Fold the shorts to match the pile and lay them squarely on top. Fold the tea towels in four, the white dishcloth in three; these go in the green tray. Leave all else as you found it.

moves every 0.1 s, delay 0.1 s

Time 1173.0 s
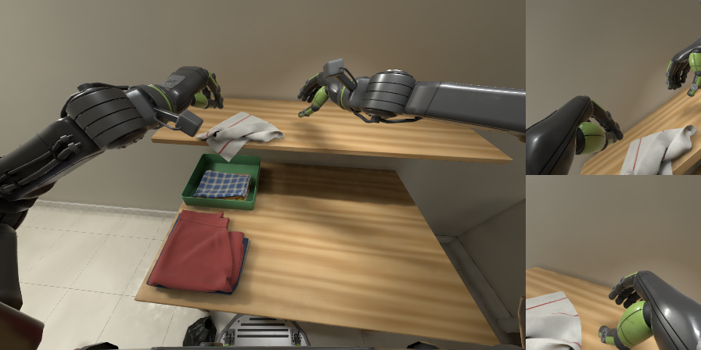C546 R531553375449575542511457590044t515517624i521576625m504576626r487576621l473578609e615526287 L474541358528571565477571433000t510451623i522453623m504433626r487448621l472447610e387557292 E500546

R510499486499503506500 L502482499500502499500t503507502m500506500e502490503
R509501485499504507500 L502482499t502506502i501496501m500506499e503490504
R509501485499505508500 L503481499501501499500t502505502m500506500
R509501484499505508500 L502482499501501499500m500506500
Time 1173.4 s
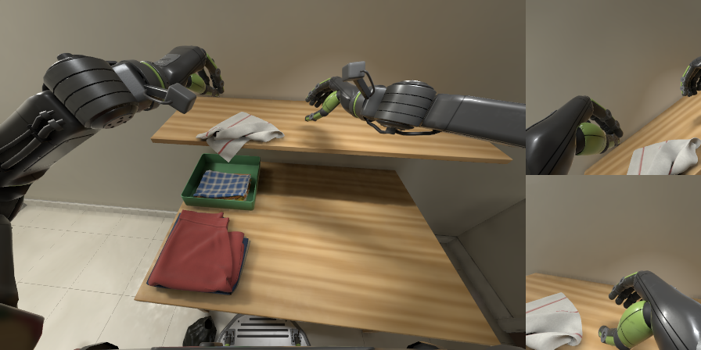C546 R535553369444569545521460589044t515517624i521576625m504576626r487576621l473578609e620530281 L475533358531570564476571434000t512457625i523449623m504440625r487449621l472447610e388552294 E500546

R508500484499505508500 L502482499501501499500t502500500i500494500m500505500
R507501484498504508500 L502482499501501499500i500495501m500506500
R507501484498504508500 L502483499501502499500i499494501m500506500
R507502485499504507500 L502484499t502491497i499501500m500501499l500499500
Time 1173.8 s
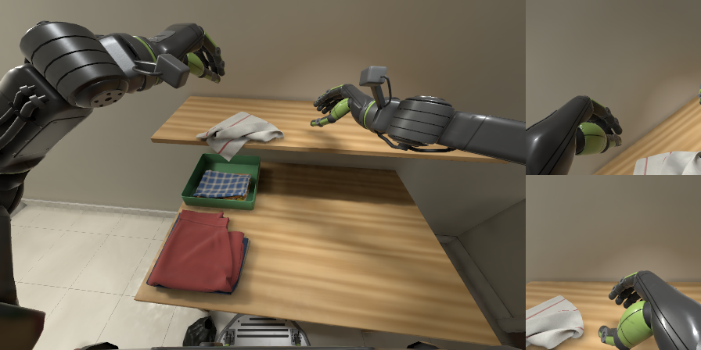C546 R539553362439563548532465588044t515517624i521576625m504576626r487576621l473578609e624535276 L476525358533569565476572435000t513458625i523444624m504447626r487449621l472447610e390549296 E500546

R506502485499504507500 L502484499501501499500t502482493i499507498m500502498
R506502485499504507500 L502484499t503475488i499512496m500504496l500500499
R505502484499504506500 L502485498501501499500t502481491i499509497m500505497
R504502485499504506500e505502491 L502486498t501492496i499504498m500503498
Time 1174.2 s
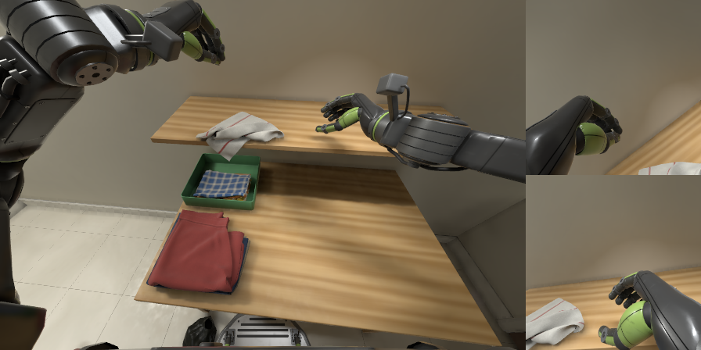C546 R541554356436557551542470586044t515517624i521576625m504576626r487576621l473578609e627538271 L478519358535568565476573436000t514450623i523445624m504446625r487449621l473447609e392546298 E500546

R504502486499504506500 L501486499501501499500t500502501i499500500m500501500
R503503486499503506500 L501486499t500503501i499499500
R503503486499503506500 L502488498
R503503486499503505500 L502488498501501499500
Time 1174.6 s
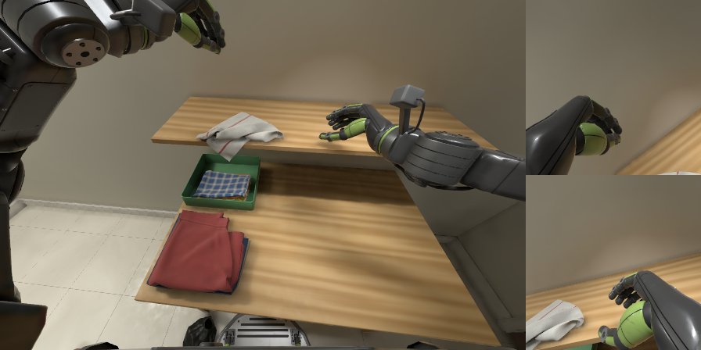C546 R543556350433552554549475584044t515517624i521576625m504576626r487576621l473578609e629541267 L479514358536567565476574437000t514454624i522444624m504446625r487449621l472447609e394544299 E500546

R503503486499503505500 L502487499t500499500
R501502491 L501491499
R500500496500501501500 Li500501500
hold
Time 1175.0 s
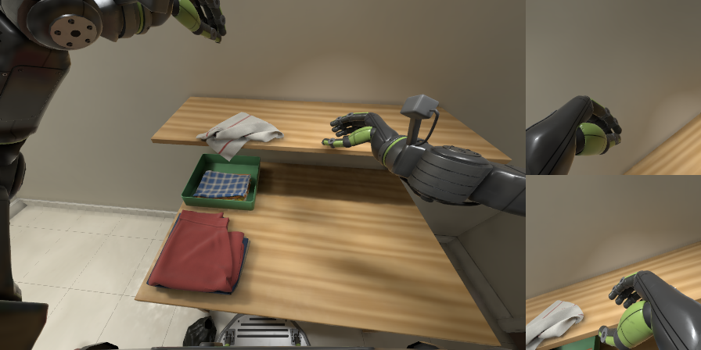C546 R544557347433549556553479582044t515517624i521576625m504576626r487576621l473578609e630542265 L479510358537566565476574438000t514454624i522443624m504446625r487449621l472447609e395542300 E500546

hold
Lt500499499
L499499498
hold
L498499498
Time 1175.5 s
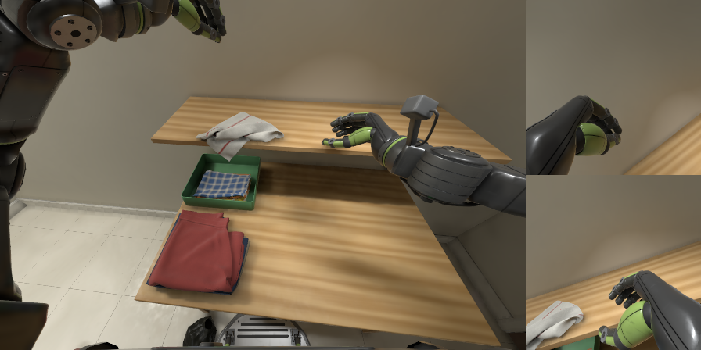C546 R544557347433549556553479582044t515517624i521576625m504576626r487576621l473578609e630542265 L479510358537566565476574438000t514454624i522444625m504446625r487449621l472447609e395542300 E500546

L498499498
hold
hold
L496509495503499499500t500501500i499500500m500499500r500499500l500498501
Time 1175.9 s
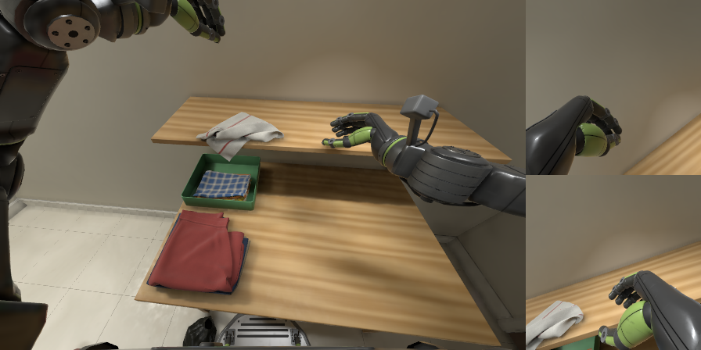C546 R544557347433549556553479582044t515517624i521576625m504576626r487576621l473578609e630542265 L479510358537566565476574438000t514454624i522444625m504446625r487449621l472447609e394543299 E500546

L493520492505498499500t500511502i500492501m500491501r499490501l498490502
L491524491506498498500t500525502i501485500m500482501r500479501l498481502e485520487
L492524491507498498500t500530501i500478500m500480500r500476500l500475500e485520486
L492525491507497498500t500523499l501483499
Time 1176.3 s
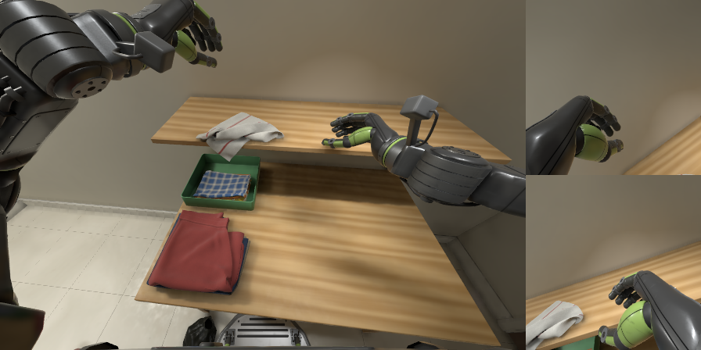C546 R544557347433549556553479582044t515517624i521576625m504576626r487576621l473578609e630542265 L476520355536559572480581444030t514475626i522430625m504430626r487431622l471429611e388550294 E500546

L493526491507497498500t501512499i499490500m500490499r500489499l501490499
L493524492508498498500r500494500l501495499
L493526492508497498500
L493527492508497498500
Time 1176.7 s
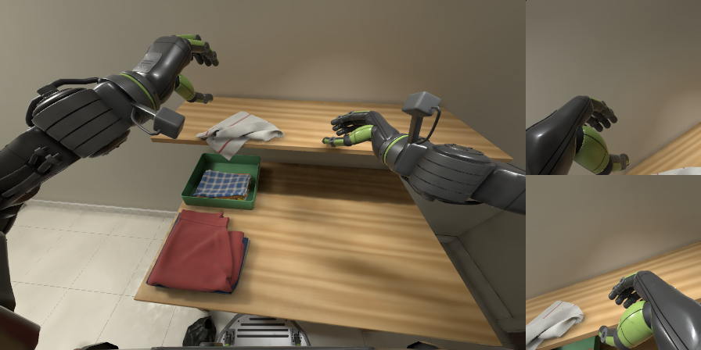C546 R544556347433549556553478582044t515517624i521576625m504576626r487576621l473578609e630542265 L473530352535549580485587454052t514487625i521420625m504420625r487420622l472418609e384561288 E500546

L495528493508497498500
L495528494509496497500
L496528494510496497500e500530483
L498527495510497498500
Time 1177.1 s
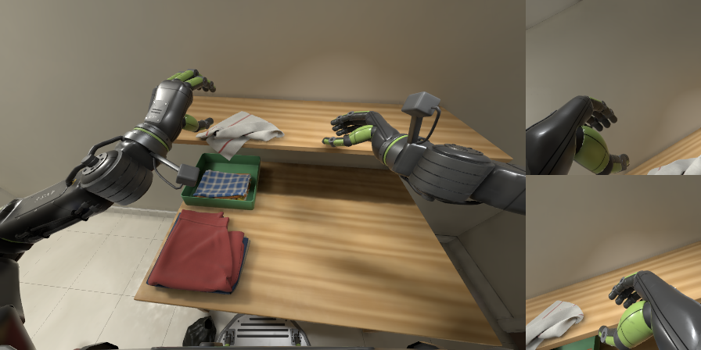C546 R544557347433549556553479582044t515517624i521576625m504576626r487576621l473578609e630542265 L470543350532536588490593465052t514487625i521420625m504420625r487419622l472417609e382575281 E500546

L499527496511497497500
L499528498512496497500
L499526498512496497500
L500525498512497497500e511530483
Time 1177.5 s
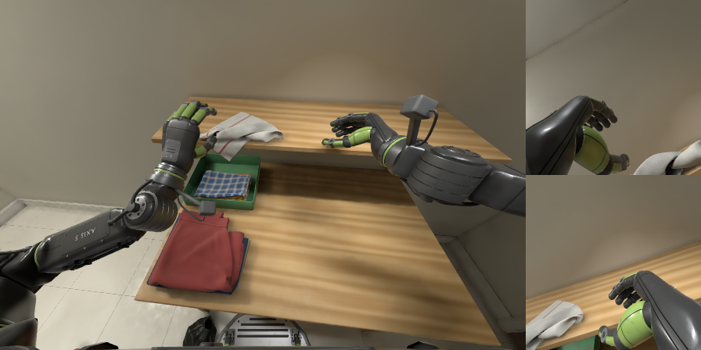C546 R544557347433549556553479582044t515517624i521576625m504576626r487576621l473578609e630542265 L470556349529519594496598481052t514487625i521420625m504420625r487419622l472417609e386591272 E500546

L500525498512497497500e512526485
L500524498512496498500e512523487
L500523498512496498500
L500522499512497497500
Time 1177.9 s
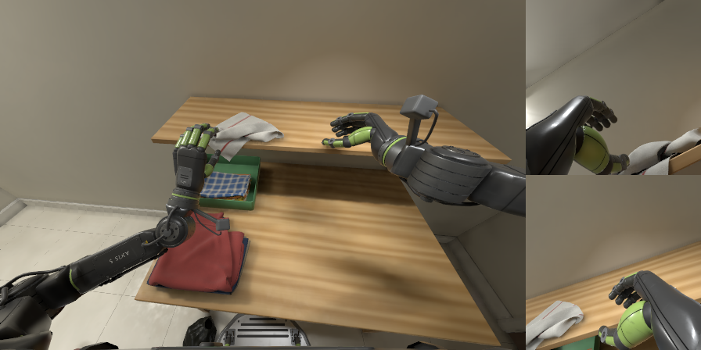C546 R544557347433549556553478582044t515517624i521576625m504576626r487576621l473578609e630542265 L470566348524501597500600499052t514487625i521420625m504420625r487419622l472417609e391602266 E500546

L500521499511497497500
L500520499510497498500
L500519499510497498500
L500519500510498498500
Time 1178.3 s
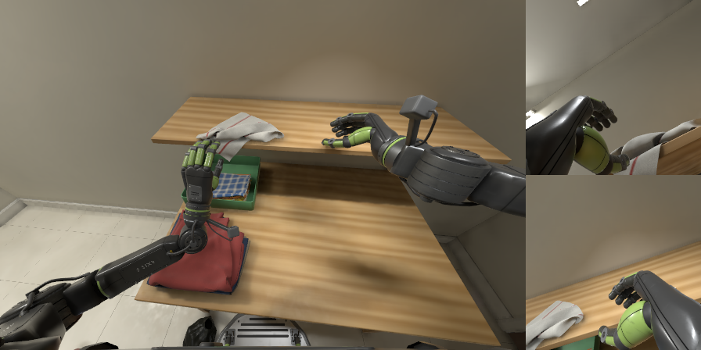C546 R544557347433549556553479582044t515517624i521576625m504576626r487576621l473578609e630542266 L470574348521486597503599514052t514487625i521420625m504420625r487419622l472417609e395606265 E500546

L500518502510499498500
L500517504509499498500
L500517506508499498500
L501516506508499498500
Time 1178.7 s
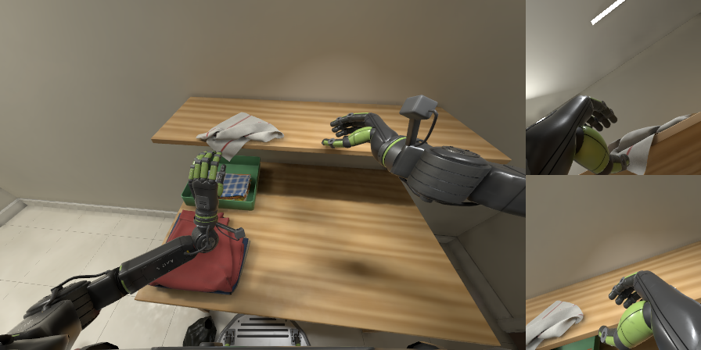C546 R544557347433549556553479582044t515517624i521576625m504576626r487576621l473578609e630542265 L471583350518470594506595530052t514487625i521420625m504420625r487419622l472417609e402611268 E500546

L501514506508499499500
L500508503
L500502500501500500500
hold
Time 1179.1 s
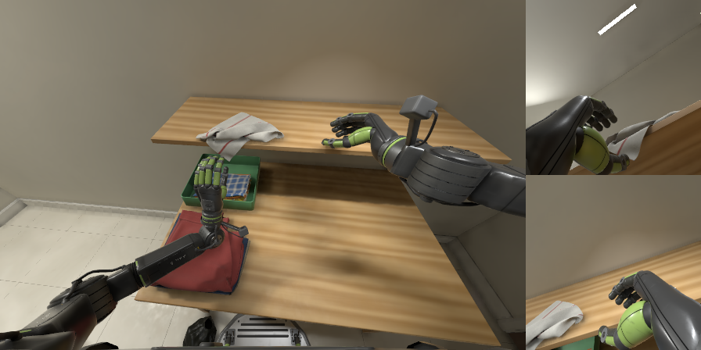C546 R544557347433549556553479582044t515517624i521576625m504576626r487576621l473578609e630542265 L471587352517463591507593537052t514487625i521420625m504420625r487419622l472417609e406612271 E500546

L499499499
hold
L500500502
L501501505
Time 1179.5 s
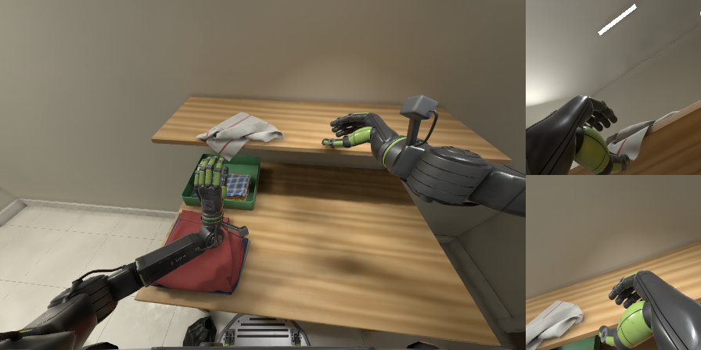C546 R544557347433549556553479582044t515517624i521576625m504576626r487576621l473578609e630542265 L471588352517463591507593537052t514487625i521420625m504420625r487419622l472417609e407613271 E500546

L501502506
L501502506
L501501506
L501500507
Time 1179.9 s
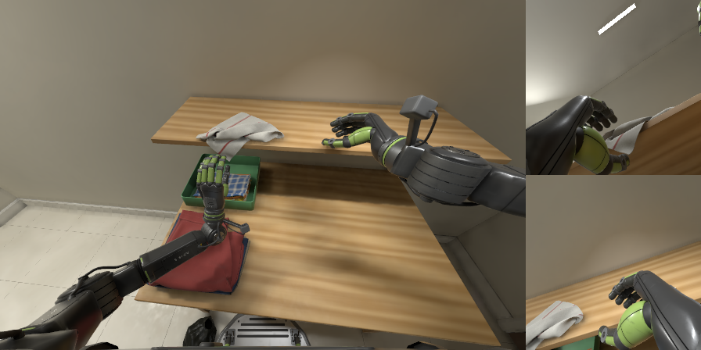C546 R544557347433549556553479582044t515517624i521576625m504576626r487576621l473578609e630542265 L472589355517463591507593537052t514487625i521420625m504420625r487419622l472417609e409613273 E500546

L502500509
L502499511
L501499510
L500499509
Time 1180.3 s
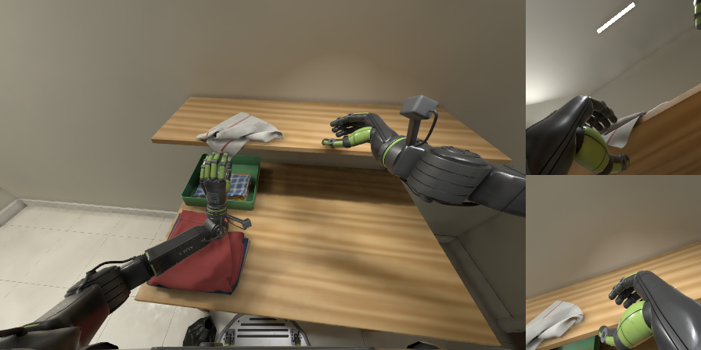C546 R544557347433549556553479582044t515517624i521576625m504576626r487576621l473578609e630542265 L473589360517463591507593537052t514487625i521420625m504420625r487419622l472417609e411613276 E500546

L500498505
L500497501
L499495499
L499492499
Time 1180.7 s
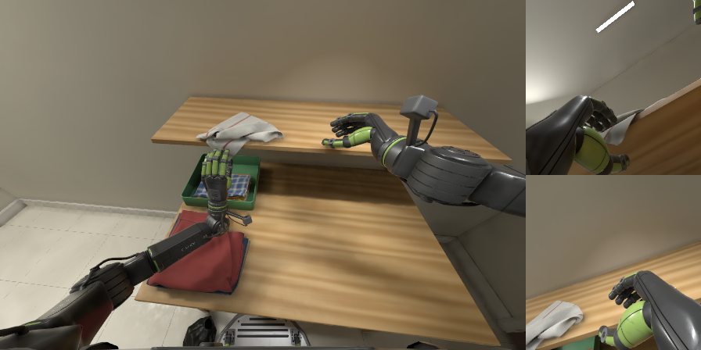C546 R544557347433549556553479582044t515517624i521576625m504576626r487576621l473578609e630542265 L473588362517463591507593537052t514487625i521420625m504420625r487419622l472417609e412612277 E500546

hold
hold
L499499499
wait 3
Lt501493499i500505500m500505500r500505500l500505500
hold
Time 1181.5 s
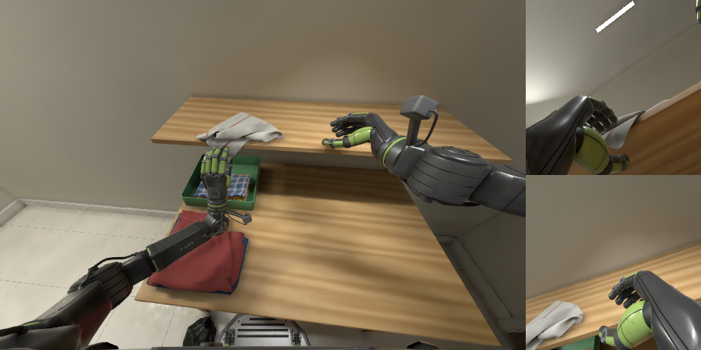C546 R544557347433549556553479582044t515517624i521576625m504576626r487576621l473578609e630542265 L473587362517463591507593537052t514487625i521420625m504420625r487419622l472417609e412612277 E500546

Lm500505500r500505500l500505500
Lt500496500i500504500m500505500r500506500l500505500
Li500504500m500505500r500506500l500505500
Lt500497500m500505500r500506500l500505500
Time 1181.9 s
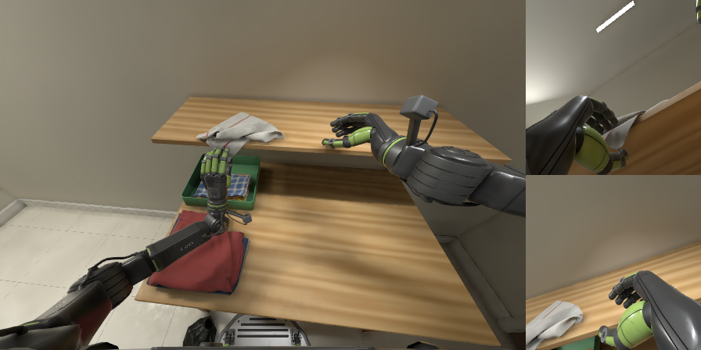C546 R544557347433549556553479582044t515517624i521576625m504576626r487576621l473578609e630542265 L473587362517463591507593537038t515480624i521426625m504427625r487427622l472425609e412612277 E500546

Lt500497500i500504500m500505500r500506500l500505500
Lt500497500i500504500m500505500r500506500l500505500
Lt500497500m500505500r500506500l500505500
Lt499496500i500504500m500505500r500506500l500505500
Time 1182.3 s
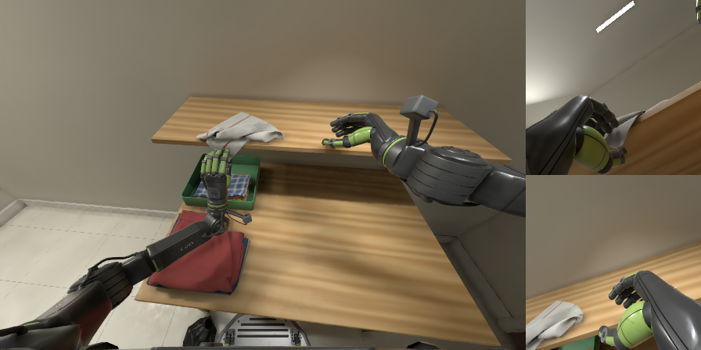C546 R544557347433549556553479582044t515517624i521576625m504576626r487576621l473578609e630542265 L473587362517463591507593537029t516476624i521431625m504433625r487434622l472431609e412612277 E500546

Lm500505500r500506500l500505500
Lt500496500i500503500m500505500r500506500l500505500
Lt500496500i500504500m500505500r500506500l500505500
Lt500496500m500505500r500506500l500505500
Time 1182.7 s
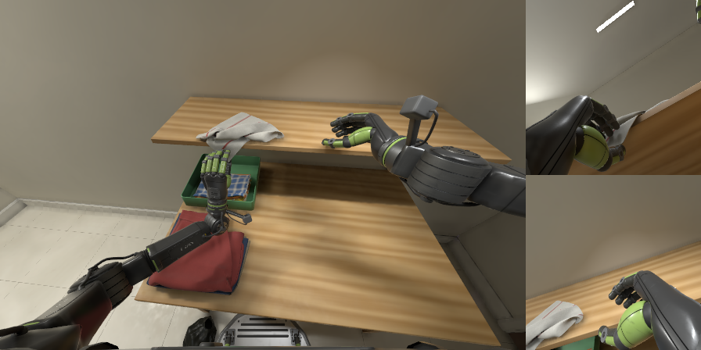C546 R544557347433549556553479582044t515517624i521576625m504576626r487576621l473578609e630542265 L473587362517463591507593537020t515472624i521435625m504440625r487442622l472437609e412612277 E500546

Lt500496500i500504500m500505500r500506500l501506500
Lt500496500i500504500m500505500r500506499l501506500
Lt500496500i500504500m500505500r500506499l500506500
Lt500495500i500504500m500505500r500505500l500505500
